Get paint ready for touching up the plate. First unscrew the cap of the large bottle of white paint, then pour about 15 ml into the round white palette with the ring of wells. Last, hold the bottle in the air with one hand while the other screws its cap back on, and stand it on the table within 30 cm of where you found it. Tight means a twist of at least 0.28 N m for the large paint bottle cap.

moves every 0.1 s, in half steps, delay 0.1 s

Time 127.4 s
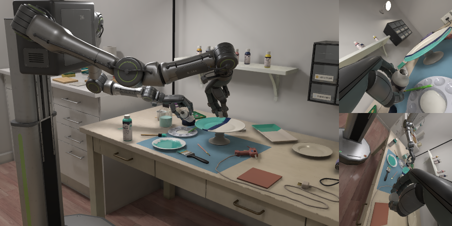C516 R551597586534594504459510591021t518535648i528573649m507574649r488552567l474550560e467556569 L525649763556583507417555506040t519477648i529420649m507419650r488449566l474450560e392606785

hold
hold
hold
hold
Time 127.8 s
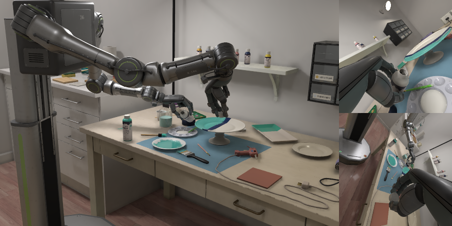C516 R551597586533594504459510591021t517535648i529573649m507574649r488552567l474550560e467556569 L525649763556583507417555506040t519477648i529420649m507419650r488449566l474450560e392606785

hold
hold
hold
hold
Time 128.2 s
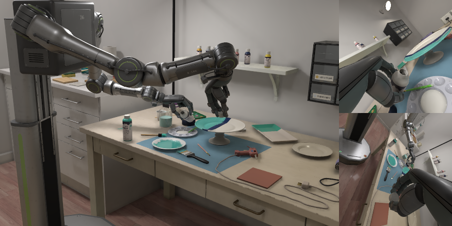C516 R551597586533594504459510591021t517535648i529573649m507574649r488552567l474550560e467556569 L525649763556583507417555506040t519477648i529420649m507419650r488449566l474450560e392606785

Rt504528490 L497484497497500500500
L497466497493498499500
L497434497486498500500
L497406497480498500500
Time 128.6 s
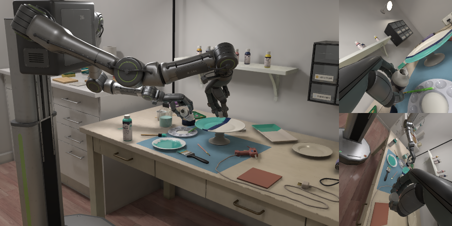C516 R551597586533594504459510591021t518535648i529573649m507574649r488552567l474550560e467556569 L525644762556583504417555503040t519477648i529420649m507419650r488449566l474450560e392604788

L500378492473500502500
L501362484468500502500
L505358463466504503500
L510368440466506503500
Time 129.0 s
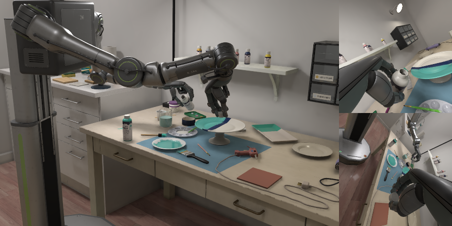C516 R551597586533594504459510591021t518535648i529573649m507574649r488552567l474550560e467556569 L526622759554583489416554493040t519477648i529420649m507419650r488449566l474450560e398591803

L518388412469512506500
L525412391470514508500
L530440374475518509500
L532462364480522509500
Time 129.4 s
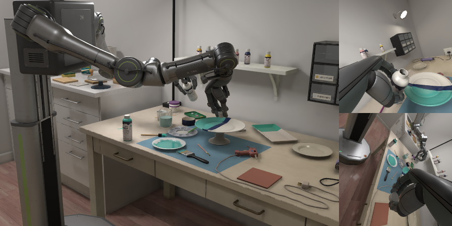C516 R551597585533594504459510591021t518535648i529573649m507574649r488552567l474550560e467556569 L530606741549582469413548490040t519477648i529420649m507419650r488449566l474450560e411591803

L531484358485524507500
L531498355487524507500
L533510354489524509500
L533514354492524509500
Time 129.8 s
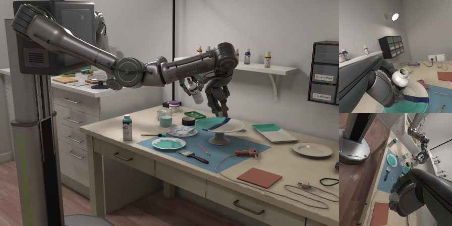C516 R551597586534594504459510591021t518535648i529573649m507574649r488552567l474550560e467556569 L536605715539581456410543499040t519477648i529420649m507419650r488449566l474450560e424606782

L534518355492524509500
L534520355493522507500
L534520355492522506500
L534520355490522507500
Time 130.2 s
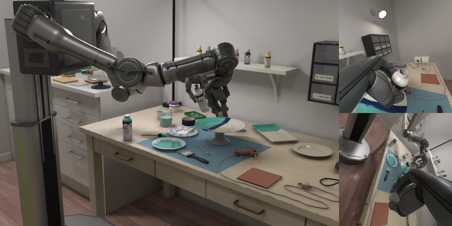C516 R551597585534594504459510591021t518535648i529573649m507574649r488552567l474550560e467556569 L542609689528580448408539510040t519477648i529420649m507419650r488449566l474450560e435615756

L534520355492524509500
L534522355492524509500
L534522355493522507500
L534522355493522507500
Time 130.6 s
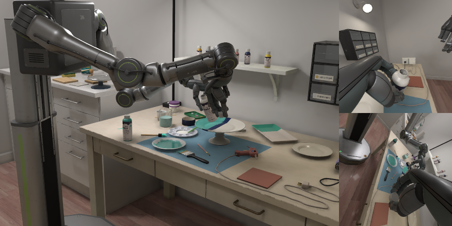C516 R551597585534594504459510591021t518535648i529573649m507574649r488552567l474550560e467556569 L548613663516578440409535521040t519477648i529420649m507419650r488449566l474450560e445616733

L533522354493522507500
L531522355493520507500
L531520355493520507500
L530518354493518507500
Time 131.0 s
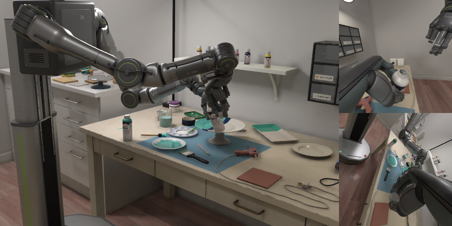C516 R551597585534594504459510591021t518535648i529573649m507574649r488552567l474550560e467557569 L553616637503576435411531532040t519477648i529420649m507419650r488449566l474450560e455610714

L527516354493516504500
L523516352494514503500
L519512354496512504500
Rm500487494 L515508361497510503500
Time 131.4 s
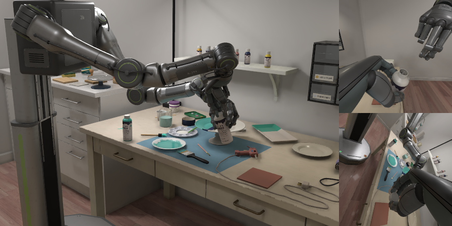C516 R551597585534594504459510591021t518535648i529573649m507574649r488552567l474550560e466557569 L558619610494573432413530540040t519477648i529420649m507419650r488449566l474450560e465601697

L508504377499506501500
L502502400500504500500
L499500429
L498498456
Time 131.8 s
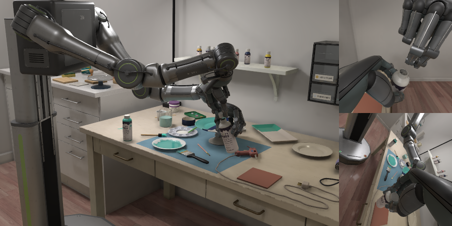C516 R551597585534594504459510591021t518535648i529573649m507574649r488552567l474550560e466557569 L559619590490573432415529544040t519477648i529420649m507419650r488449566l474450560e471591685

L497500480
L498498493
hold
hold
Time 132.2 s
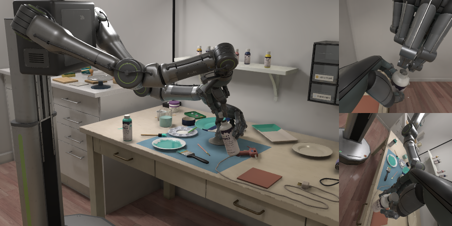C516 R551597585534594504459510591021t518535648i529573649m507574649r488552567l474550560e466557569 L559619587491573432415529543040t519477648i529420649m507419650r488449566l474450560e471589683

hold
hold
hold
L496496504
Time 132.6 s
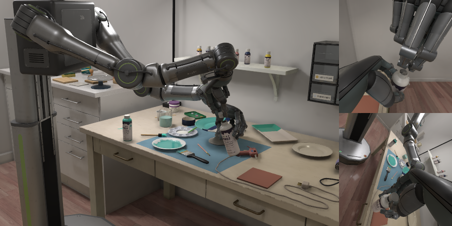C516 R551597585534594505459510591021t518535648i529573649m507574649r488552567l474550560e466557569 L559619587491573432415529543040t519477648i529420649m507419650r488449566l474450560e471589682

hold
L496496504
hold
hold
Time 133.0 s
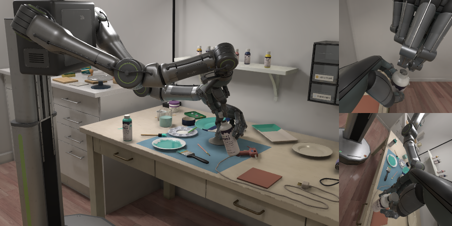C516 R551597585534594504459510591021t518535648i529573649m507574649r488552567l474550560e466557569 L559620587491573432415529543040t519477648i529420649m507419650r488449566l474450560e471589683

L499486499501498499500
L500476494504498499500
L497468494
L493468496
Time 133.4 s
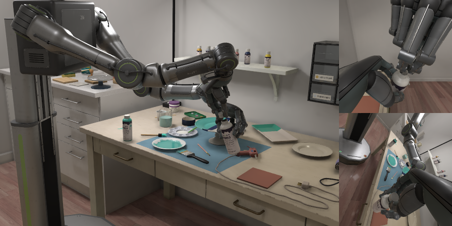C516 R551597585534594504459510591021t518535648i529573649m507574649r488552567l474550560e466557569 L560617587492574433414529543040t519477648i529420649m507419650r488449566l474450560e471589682

L489474500
L490476502
L492480503
L493480502
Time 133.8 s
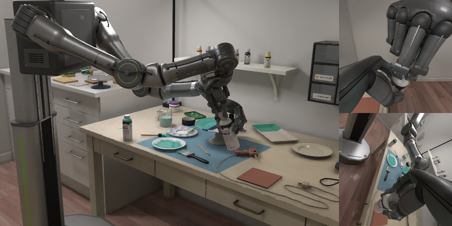C516 R551597585534594505459510591021t518535648i529573649m507574649r488552567l474550560e466557569 L559613586492574434414529543040t519477648i529420649m507419650r488449566l474450560e470589681

Rt503530489i497485495m499486494 L492482500
Rt504534487i497483494m499484493 L493482502
Rt504538484i496481492m499482492 L493484502
R497502503500504500500t504539483i496479491 L496484501
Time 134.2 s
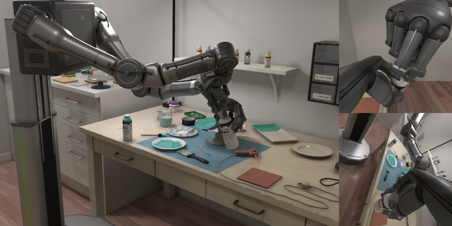C516 R551596585534594505459510591020t518536648i528574649m506574648r488552567l474550560e466557569 L558612586492574434414528543040t518477648i529420649m507418650r488449566l474450560e470589681

R497504503507524501500
R499504501516546501500 L496486501
R497506500524572504500
R496500501533586504500
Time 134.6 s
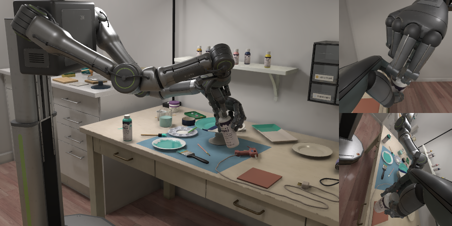C516 R551596585534594504481503598020t518536648i527574649m505574648r488552567l474550560e462564566 L558611586492574434414529543040t517477648i530421649m507418650r488449566l474450560e470590681

R496500501535596504500
R497500503537600502500
R497502503537600502500
R499502504537598502500
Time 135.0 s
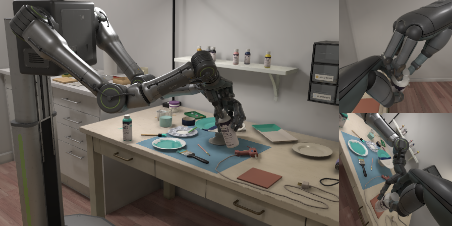C516 R551597585533594504540483590020t518536648i527574649m505574648r488552567l474550560e449581563 L558611586492574434414529543040t517477648i530421649m507418650r488449566l474450560e470590681

R499502504537598502500 Lt506451482
R499500504535598504500
R499500504534596502500
R499500504534596502500t503538484i498479492
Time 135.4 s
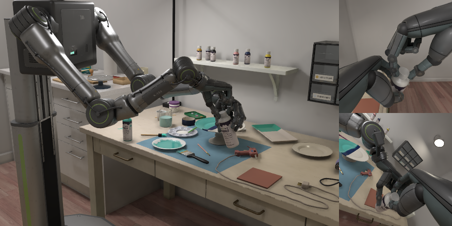C516 R551597585533594505582469547020t518536648i527574649m505574648r488552566l474550560e439594570 L558611586492574434414529543040t518477648i530421649m507418650r488449566l474450560e470589681

R500502503534598502500
R500500503535600504500
R500500503534602505500
R499500501534602505500
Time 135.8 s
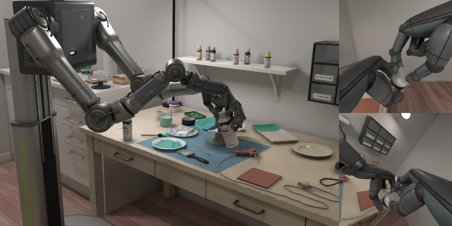C516 R551597586534594506593468486020t518536648i529573648m505574648r488552566l474550560e437600586 L558611586492574434414529543040t518477648i530421649m507418650r488449566l474450560e470589681

R499502501534602505500
R499502501534604505500
R499502501534606505500
R499500501535606506500
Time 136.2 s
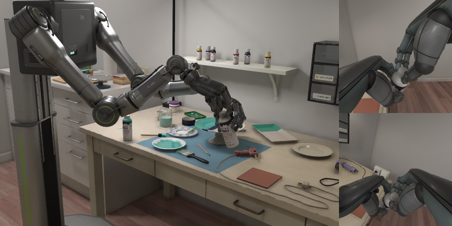C516 R551597585534594506566481428020t518536648i529573648m506574648r488552566l474550560e441597601 L558611586492574434414529543040t518477648i530421649m507418650r488449566l474450560e470589681

R499500501535604506500
R499500501533596506500
R497500500527584507500 Lt507451482
R497500500517558505500
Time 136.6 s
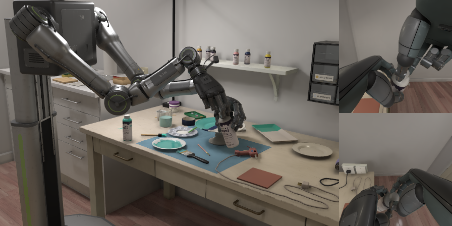C516 R551597586535594506515500401020t518536648i529573648m506574648r488552566l474550560e451586606 L558611586492574434414529543040t518477648i530421649m507418650r488449566l474450560e470589681

R494500500509532503500
hold
hold
R497500500
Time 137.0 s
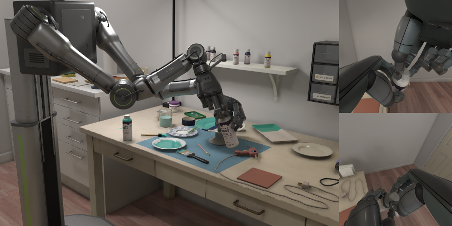C516 R551597585535594504501504400020t518536648i529573648m506574648r488552566l474550560e454583606 L558611586492574434414529543040t519477649i530421649m507419650r488449566l474450560e470590681

Rt502533487i496482493m501484492
Rt501514496i498493498m501493497
Rt500499500i500501500m499500500
Rm499500500
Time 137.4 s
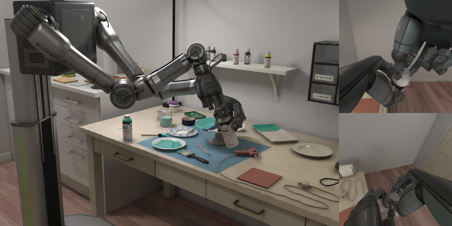C516 R551597585535594504501504400022t518534648i529574649m506574648r488552566l474550560e454583605 L558611586492574433414529543040t519477649i530421649m507419650r488449566l474450560e470590681

Rm499501500
Rt500501500i500501500m500501500
Rt500499500i500502500m500503500
Rt500495499i500507500m500507500r500499502l500499502
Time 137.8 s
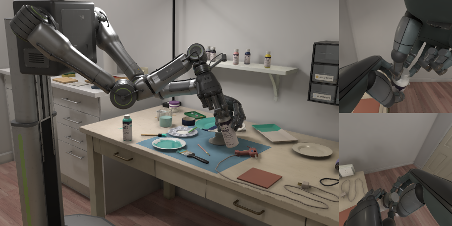C516 R551597585534594504501504400025t518533648i530576649m505576649r488552566l474550560e454583605 L558611586492574433414529543040t520477649i530421649m507419650r488449566l474450560e470590681

Rt499491499i500512500m501510500r500497504l500498504
Rt500491500i499510501m502509501r500497508
Rt500495501i499505501m502505501r500500505l501498506 Lt503451482
Rr500500504l501500504
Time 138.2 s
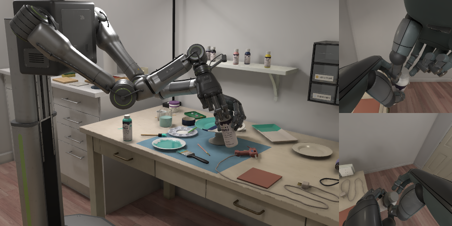C516 R551597585534594504501504400045t518524648i529587649m507587649r488549573l474547565e454583605 L558610586492574433414529543040t521477649i530421649m507419650r488449566l474450560e470590681

R499496501500498500500t500501500r500500502l501500504
R499498501493480499500r500500502
R500498503486458497500r500500502l500500502
R497500503476432496500r500500502l500500502 Lt502451482
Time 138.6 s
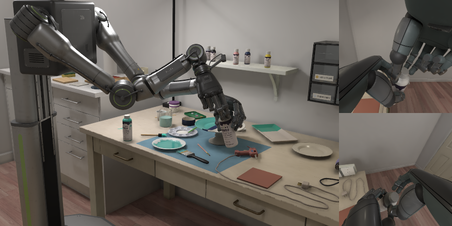C516 R552597585534594505512501401044t518525648i529587650m508587649r488549576l474547569e452585606 L558611586492574433414529543040t521477649i530421649m507419650r488449566l474450560e470590681

R497500503469414495500
R496500501466404495500r500499502l501499501
R496498501463400495500
R496498501463400492500
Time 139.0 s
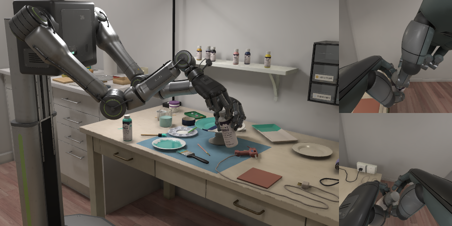C516 R552597586533594505562482423044t518525648i529587650m508587649r488548578l475546571e442595603 L558611586492574433414529543040t520477649i530421649m507419650r488449566l474450560e470590681

R496498501463400492500
R494498500465398494500
R494498500466398495500
R494498500467400494500
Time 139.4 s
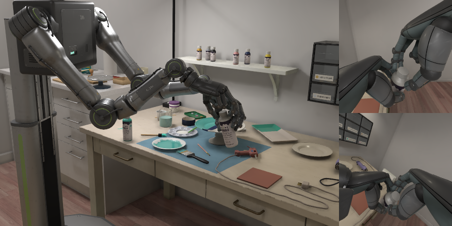C516 R551597586533594503593468479044t518525648i529587650m508587649r488548579l475546571e437600589 L558611586492574433414529543040t520477649i530421649m507419650r488449566l474450560e470589681

R494498500467402494500
R494498500469402495500 Lt502451482
R496496501467402496500
R497496500467400496500
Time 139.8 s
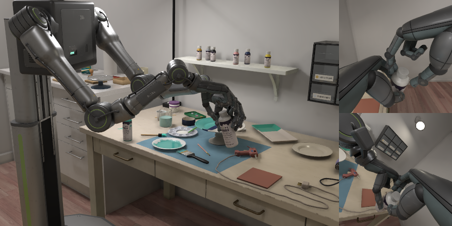C516 R551598586533594503585468541044t518525648i529587650m507586649r488548579l475546571e438596573 L558611586492574433414529543040t519477649i530421649m507419650r488449566l474450560e470589681

R497496500467400496500
R497496500467400496500
R497494500467400496500
R496494501467400496500
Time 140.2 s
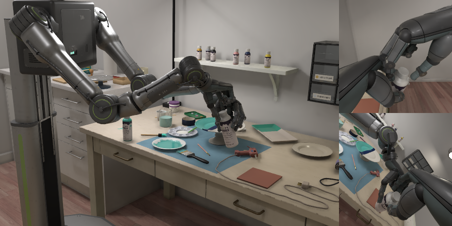C516 R551598585534594503544481588044t518525648i529587650m508587649r488548579l475546571e448584564 L558611586492574433414529543040t519477649i530421649m507419650r488449566l474450560e470590681

R496494501469406498500
R496494501472414498500
R496494501479440499500
R494494503489468500500
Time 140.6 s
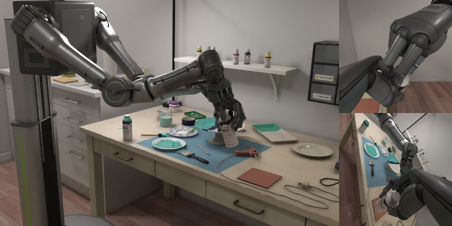C516 R551598585535594504494498600044t518525648i529587650m507586649r488548579l475546571e459569564 L558611586492574433414529543040t519477648i530421649m507419650r488449566l474450560e470590681

hold
hold
hold
Ri500498499m501500499
